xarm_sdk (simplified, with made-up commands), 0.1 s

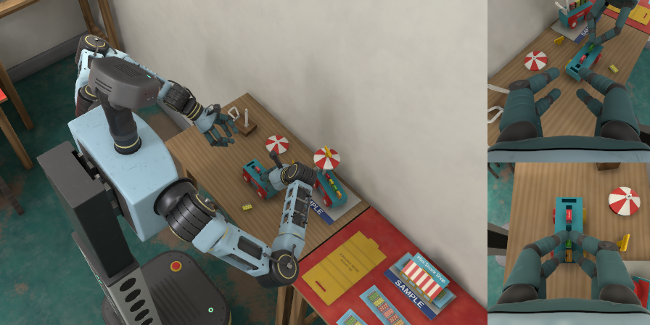R 449 -95 87, 0 63 -78, 100 0 0, 0, tips 19 -6 130, 19 7 130, -19 11 132, -19 -11 132. L 421 81 151, 44 -63 -64, -82 -58 0, 25, tips 19 21 131, 19 -21 131, -19 -21 131, -19 20 131. Base. Camera -230 -840 1578, 35 46 -81, 78 -63 -2
right.set_servo_cartesian([448.6, -95.4, 86.9, 179.7, -39.2, 90.2])
right.set_gripper_position(0)
right.move_thumb(18.7, -6.3, 130.1)
right.move_index(18.6, 7.0, 130.0)
right.move_middle(-18.6, 10.9, 131.8)
right.move_ring(-18.6, -11.3, 131.8)
left.set_servo_cartesian([420.9, 80.6, 151.3, 179.6, -50.1, -54.3])
left.set_gripper_position(194)
left.move_thumb(18.6, 20.9, 130.9)
left.move_index(18.6, -20.8, 131.0)
left.move_middle(-18.6, -20.7, 130.8)
left.move_ring(-18.6, 20.3, 130.6)
base.move(0.0, 0.0, 0.0)

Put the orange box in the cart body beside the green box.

right.set_servo_cartesian([448.6, -94.9, 84.4, 179.5, -39.3, 90.5])
right.move_thumb(17.7, -6.3, 130.1)
right.move_index(18.6, 6.0, 130.0)
right.move_middle(-18.6, 5.9, 129.8)
right.move_ring(-18.6, -6.3, 129.8)
left.set_servo_cartesian([421.0, 80.4, 151.3, 179.6, -50.1, -54.3])
left.set_gripper_position(197)
left.move_thumb(18.6, 21.1, 131.0)
left.move_index(18.6, -20.6, 130.8)
left.move_middle(-18.6, -21.0, 130.9)
left.move_ring(-18.6, 20.7, 130.7)
